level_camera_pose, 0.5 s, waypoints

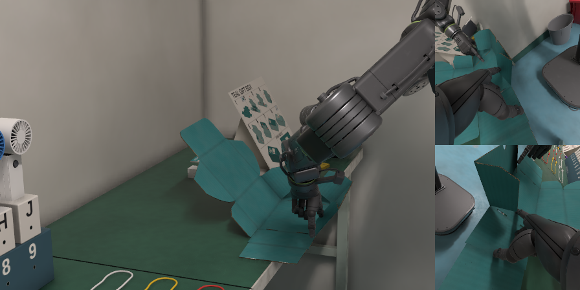R 239 563 1735, 12 97 23, -46 26 -85, 47, tips 19 17 105, 27 123 79, 4 30 61, -8 28 56, -17 28 52. L 194 539 1418, -4 99 -13, -26 -14 -95, 49, tips 20 -12 105, 25 -118 84, 4 -30 61, -7 -28 56, -16 -28 53. Base. Camera 1369, 0 24 97, 100 1 0
R560641684512597523454526415047t500500500i500500500m500500500r500500500l500500500 L549635605496599487474486405049t500500500i500500500m500500500r500500500l500500500 B500500500

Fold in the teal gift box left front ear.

R560642684513596525454528415032t500502500i505490509r499499501l501500500 L550636605496599487472486405054i492491488l501500500
